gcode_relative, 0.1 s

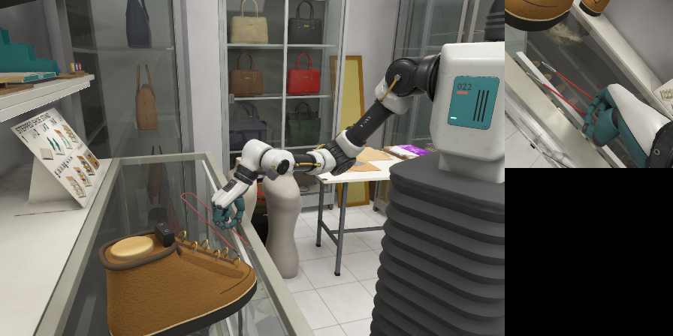R 451 -402 -3, 0 0 -100, 100 -8 0, 0, tips 17 39 108, 19 52 109, 7 43 75, -10 40 66, -22 39 59. Base. Camera 891 319 446, -56 -77 -31, -81 59 0

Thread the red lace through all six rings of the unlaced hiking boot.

M100 (thumb) 1.0 9.2 -6.7
M100 (index) 1.9 -8.0 -6.6
M100 (middle) 0.0 0.0 -1.0
M100 (ring) 0.0 0.0 -2.0
M100 (little) 0.8 0.0 -2.9
